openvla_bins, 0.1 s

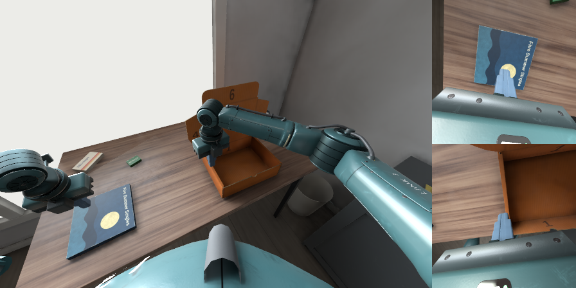R -16 67 555, -1 72 70, 87 -34 36, 0. L -381 172 443, -11 60 80, 90 -29 34, 0. Base. Camera 547, 0 -74 -67

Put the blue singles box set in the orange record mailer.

128 128 128 128 128 128 0 128 128 128 128 128 128 0 128 133 126
